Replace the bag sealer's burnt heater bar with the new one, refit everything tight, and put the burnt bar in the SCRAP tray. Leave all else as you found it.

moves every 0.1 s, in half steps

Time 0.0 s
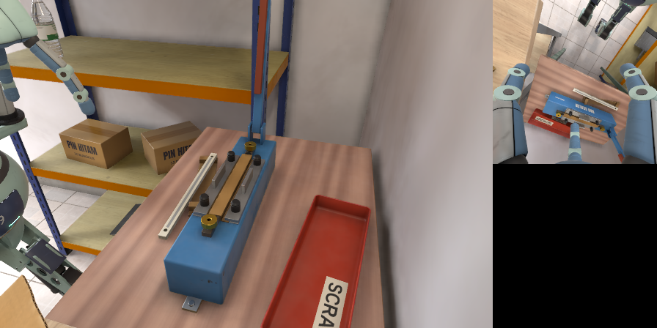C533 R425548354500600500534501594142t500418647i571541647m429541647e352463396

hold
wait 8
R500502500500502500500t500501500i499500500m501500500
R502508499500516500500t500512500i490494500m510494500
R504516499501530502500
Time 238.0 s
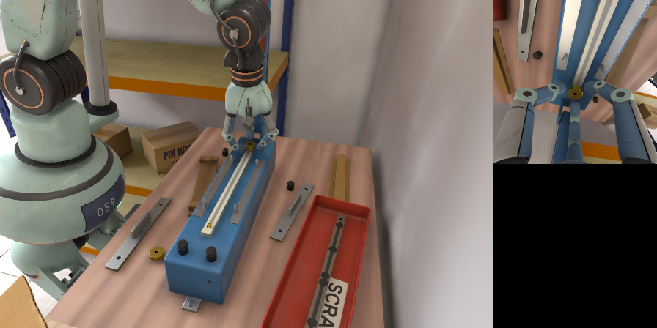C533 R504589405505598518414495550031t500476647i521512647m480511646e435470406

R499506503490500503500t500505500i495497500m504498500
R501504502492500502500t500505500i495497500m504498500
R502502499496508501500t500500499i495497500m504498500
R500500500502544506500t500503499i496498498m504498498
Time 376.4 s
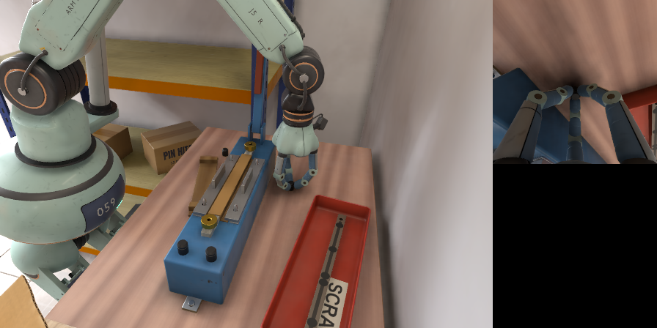C533 R527610398500600500524500403010t500488646i512507646m488507646e463489404

hold
R500490500
R500480500
R500464500
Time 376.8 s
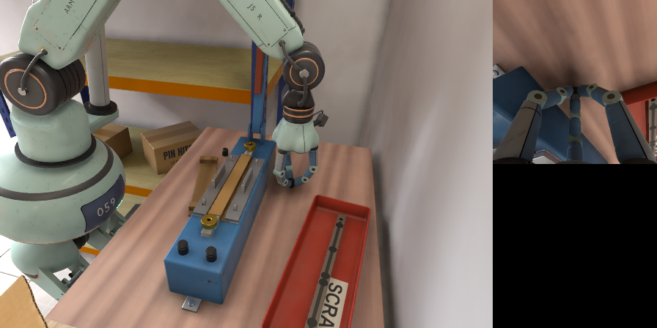C533 R527607398500600500524500403010t500488646i512507646m488507646e462488404

R500448500
R498428501
R493414498
R474414492
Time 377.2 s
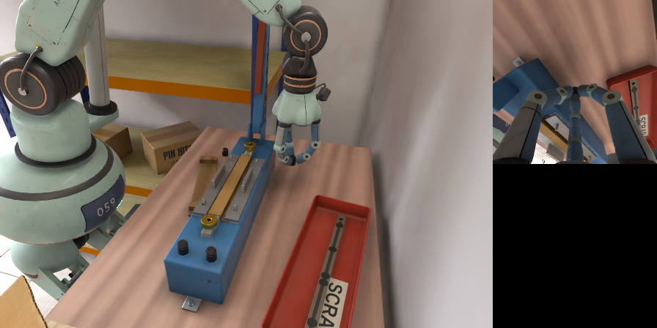C533 R526591397500600500524500403010t500488646i512507646m488507646e455481405

R453424484
R432454478
R424486474
R438508478
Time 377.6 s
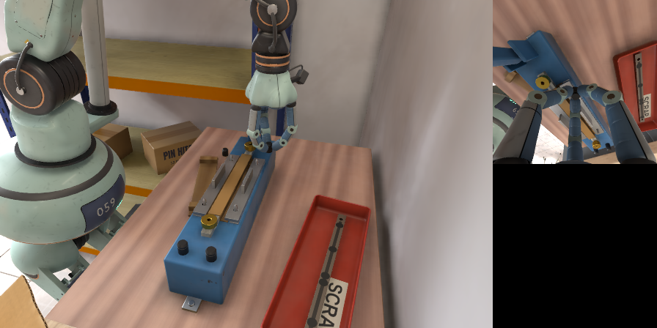C533 R511583393500600500524500403010t500488646i512507646m488507646e440473405

R457516485
R479512492
hold
Ri483492490m514490491
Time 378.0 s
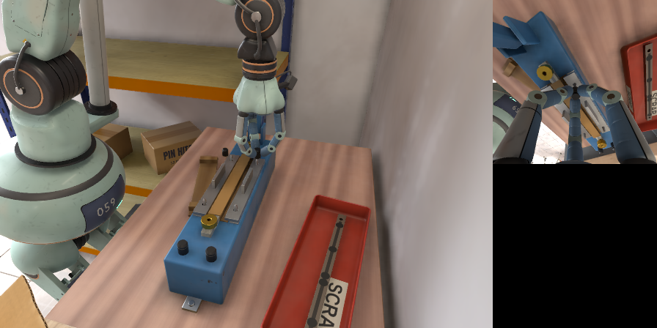C533 R507585392500600500524500403010t500488646i512507646m488507646e438472405

hold
R500502500
R501506502
R501510502
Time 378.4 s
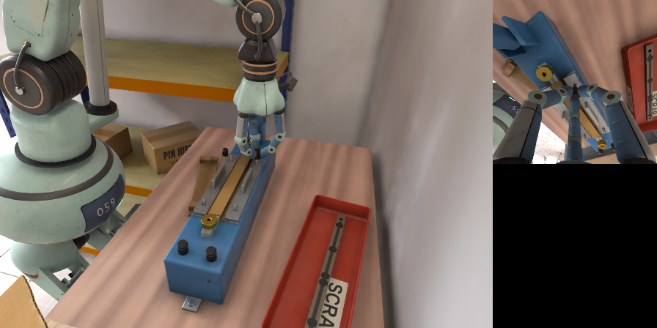C533 R507586392500600500524500403010t500488646i511507646m488507646e438472405

R501512502
R500512500
R500512500
R500512500
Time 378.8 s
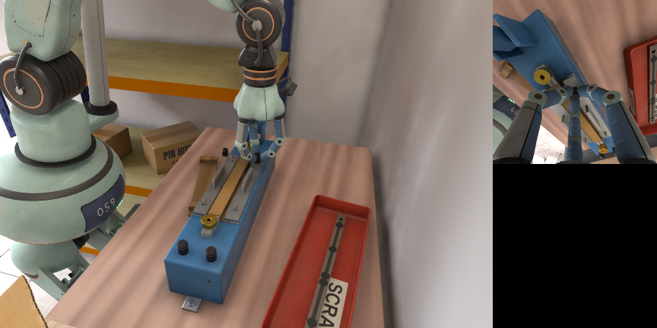C533 R508589392500600500524500403010t500488646i511507646m488507646e439472405

R500508500
hold
hold
R500504500t500515492i480489487m520489487
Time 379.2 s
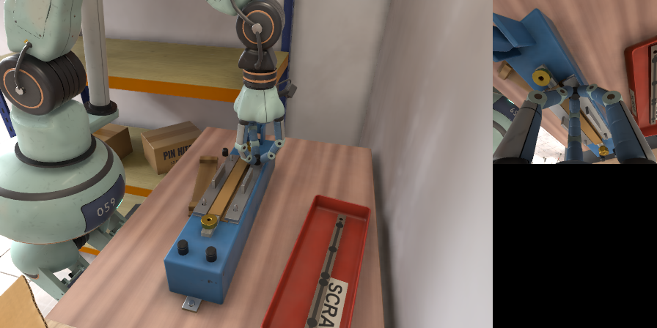C533 R508589392500600500524500403010t500488646i511507646m488507646e440473405

R500508500t500526483i469482473m531482474
R500512500t500533475i462478461m539478461
R500514500
R500518500498500501500
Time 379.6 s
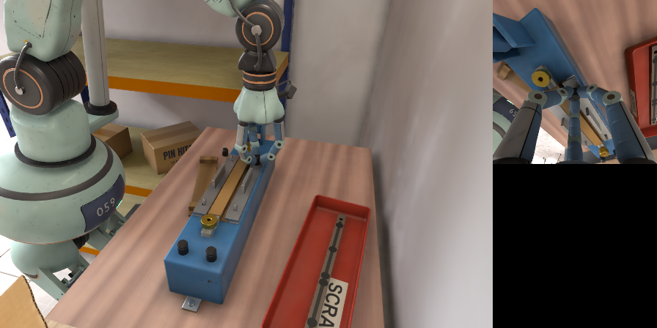C533 R508590392500600500524500403008t500489645i510507645m488506645e440473405

R500522500
R500524500t500532475i463477462
R499524498
R499514498
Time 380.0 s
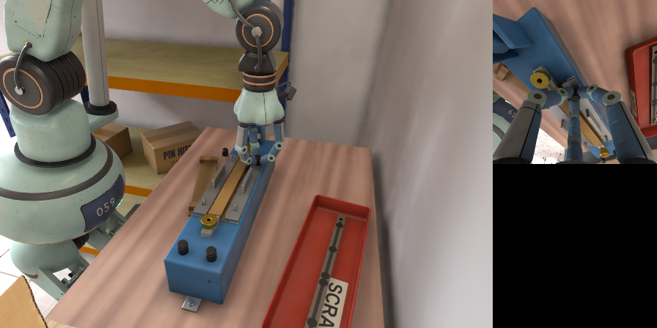C533 R508591392500600499524499403008t500490645i510507645m488506645e441473405

R499504498
R499498498
R499496498
R499496498
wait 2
Rt500518489i478487484m523488484
Rt500499500i499500500m501500500
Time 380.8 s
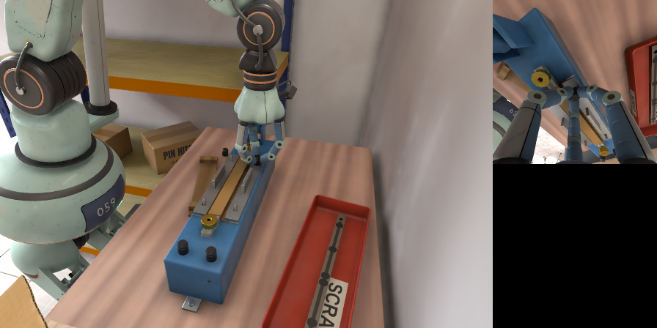C533 R508590392500600499524499403008t500489645i510507645m488505645e440473405

Rt500498500i501501500m498501500
Rt500497500i503502500m497501500
Rt500494500i505503500m495503500
Rt500492500i507503500m495504500
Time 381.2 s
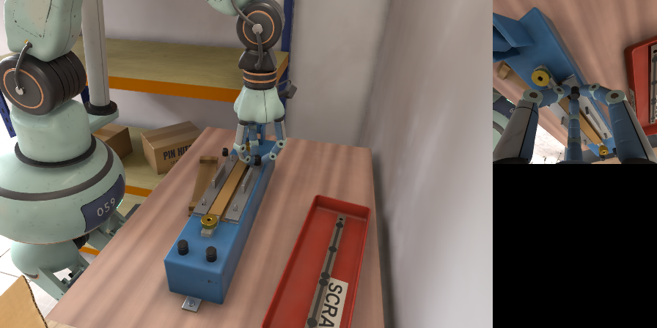C533 R508589392500600499524499403020t500482646i515509646m483508646e440473405

Ri505502501m497503501
Rt500497501
hold
Rm500501500
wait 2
R499476498
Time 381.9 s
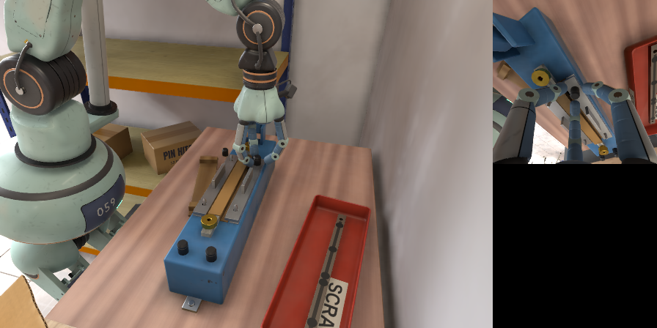C533 R508589392500600499524499403028t500478647i519511647m481511647e440473405

R496454489
R485460454
R476478420
R472492402
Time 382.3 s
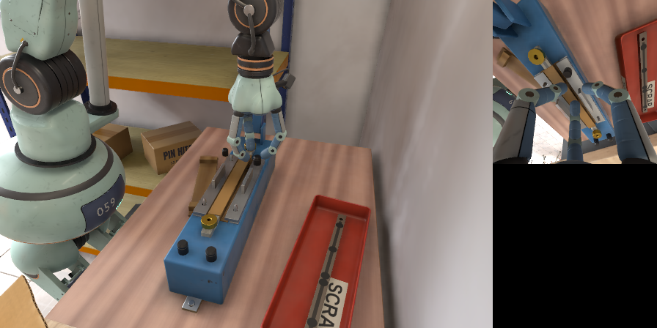C533 R505582385500600499524499403028t500478647i519511647m481511647e435471404

R470498396500500500500
R468500397
R470500396
R471500398
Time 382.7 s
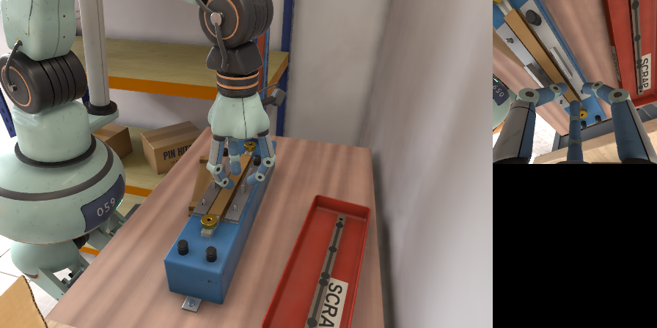C533 R498581360500600500524500403028t500478647i519511647m481511647e435471398

R471500398
R471500400
R471504406
R478514425
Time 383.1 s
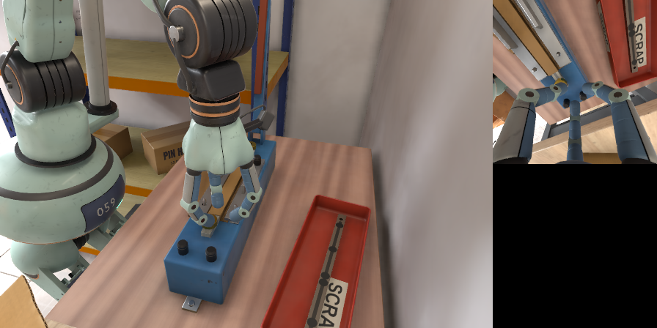C533 R492581341500600500524500403028t500478647i519511647m481511647e436474390

R484520446
R493514473
hold
R500500500
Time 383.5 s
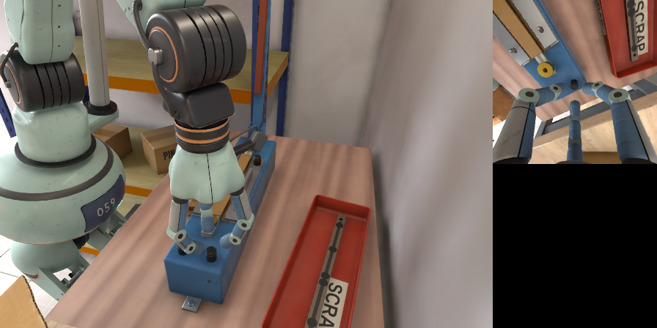C533 R489585331500600500524500403028t500478647i519511647m481511647e438476386

hold
R500502500
R500516500
R498530501
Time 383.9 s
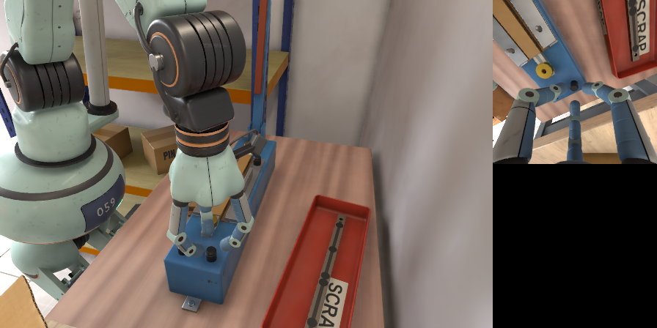C533 R489586331500600500524500403028t500478647i519511647m481511647e438477385

R498532501
R500526500
R500514500
R500504500
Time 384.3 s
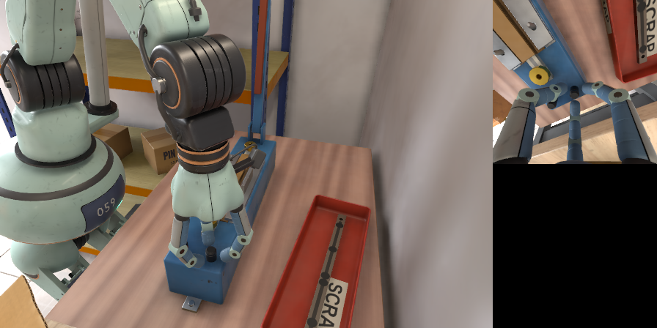C533 R488591331500600500524500403028t500478647i519511647m481511647e440478384

hold
hold
Rt500505500i496497500m504497500
R501500502
Rt500505500i496497500m504497500
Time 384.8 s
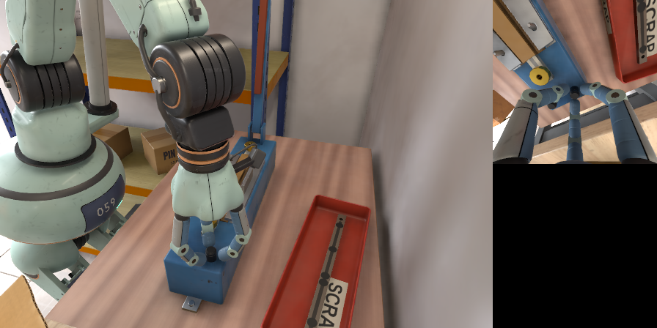C533 R488591331500600500524500403020t500482647i516509647m484509647e440478384

Rt500505500i495498500m505498500
Rt500505500i495498500m505498500
Rt500505500i495498500m505497500
Rt500502498i497498498m503498498
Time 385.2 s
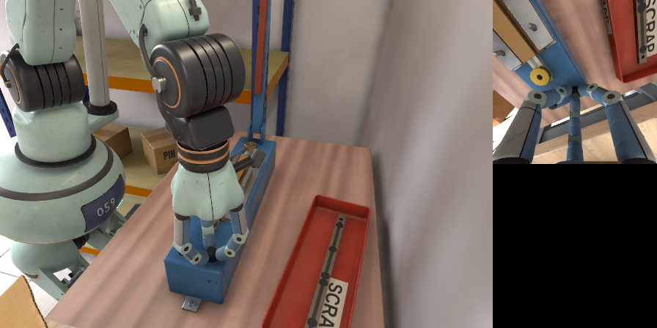C533 R488591331500600500524500403013t500486647i512507647m487508647e440478384

Rt500507496i491494494m509494494
Rt500511493i485491490m515491490
Rt500513493i484491490m516491490
hold
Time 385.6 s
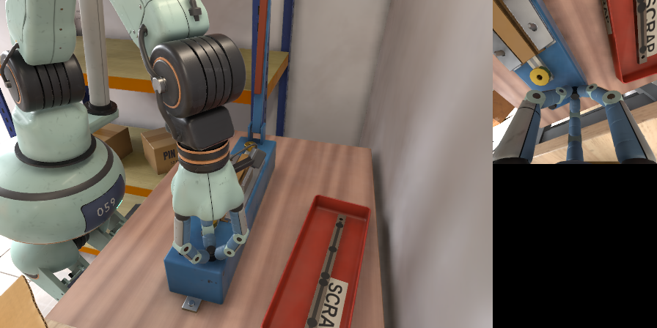C533 R488591331500600500524500403010t500487646i511506646m489507646e440478384

Rt500512494
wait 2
R500490500
R501480502
R503468510
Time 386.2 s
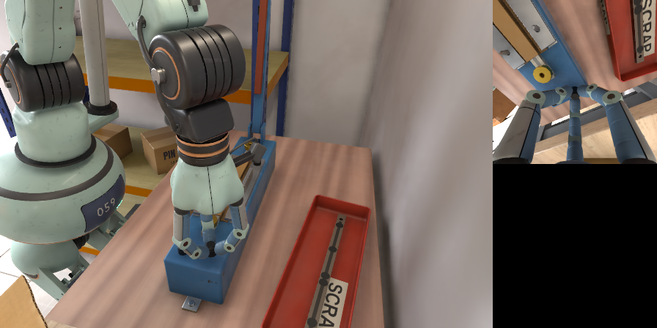C533 R489588332500600500524500403010t500487646i511506646m489507646e439477385

R507462523
R516466549
R524478574
R527492584
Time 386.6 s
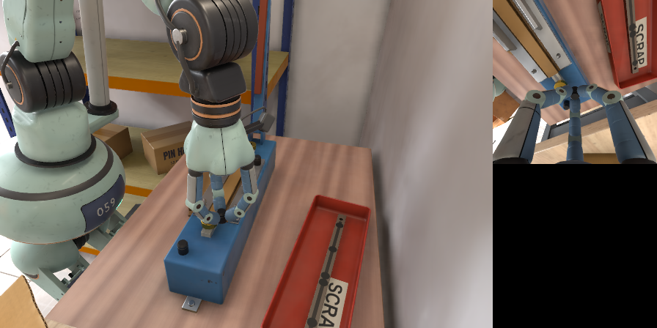C533 R493582344500600499524499403010t500487646i511506646m489507646e436474391

R527502577
R522512560
R515518539
R507514521
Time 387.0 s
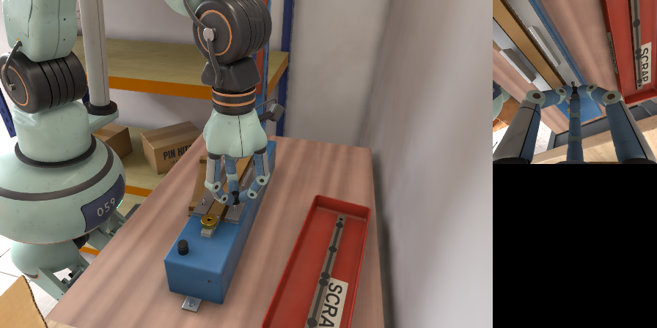C533 R497585355500600499524499403010t500487646i511506646m489507646e437473395

hold
hold
hold
R500508500
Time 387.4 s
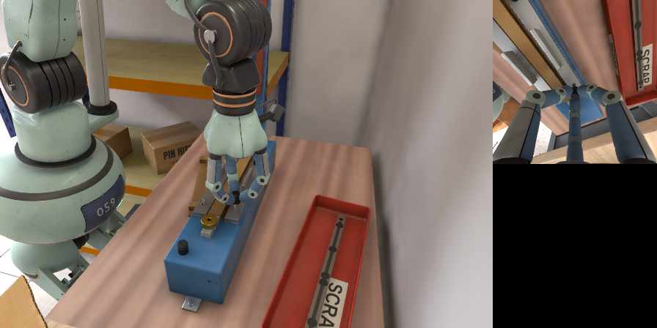C533 R497585355500600500524500403010t500487646i511506646m489507646e437473396

R498516501
R498518501
R499516498
R500510500
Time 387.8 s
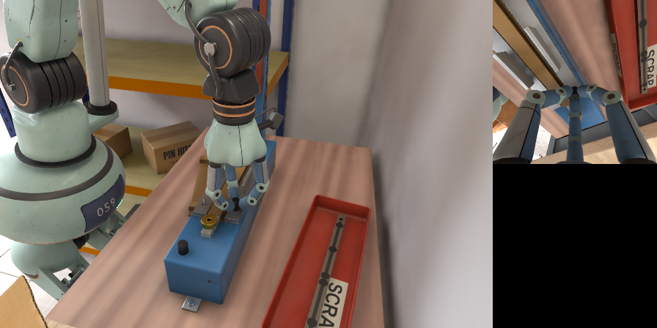C533 R497589355500600500524500403010t500487646i511506646m489507646e438474395

R500504500
hold
hold
R500504500t500520489i475485482m525484481
R500508500t500530479i464479466m536478465
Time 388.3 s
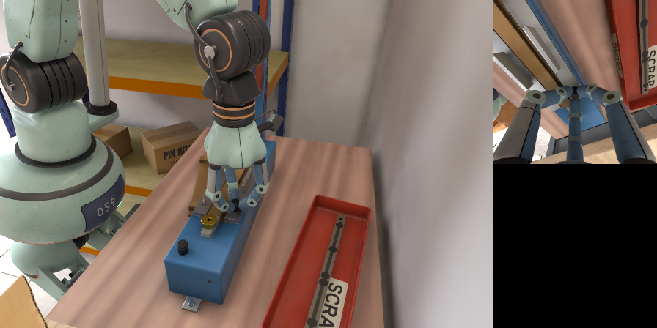C533 R497589355500600500524500403009t500488646i510506646m489506646e439474394

R500510500t500533475i462478461m538477460
R500514500m538478461
R500518500t500532476i463478462
R500520500m538478462
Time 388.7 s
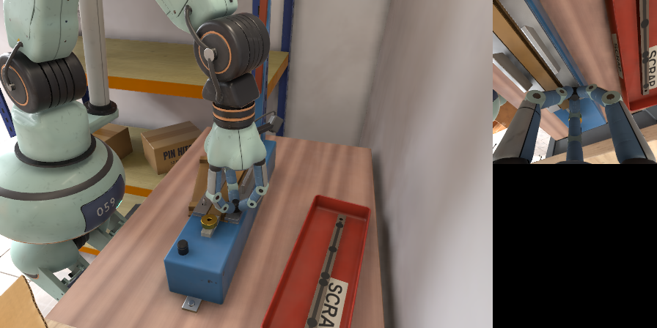C533 R497590356500600499524499403008t500488645i510506645m489506645e439474394

R499524498t500532476
R499524498
R499514498
R499504498
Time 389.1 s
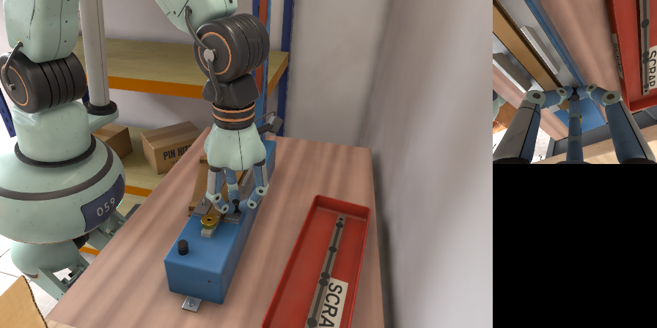C533 R497590356500600499524499403008t500488645i510506645m489506645e439474394

R500498500
R500496500
R499496498
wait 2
Rt500518490i478487484m523487484
Rt500500501i499500500m501500500
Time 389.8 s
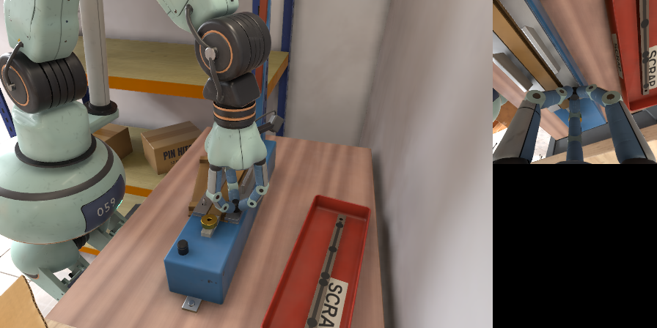C533 R497590356500600500524500403008t500488645i510506645m489506645e439474394

Rt500498500i502501500m499501500
Rt500497499i503502499m497502499
Rt500494499i506503500m495503500
Rt500493500i507504500m494504500
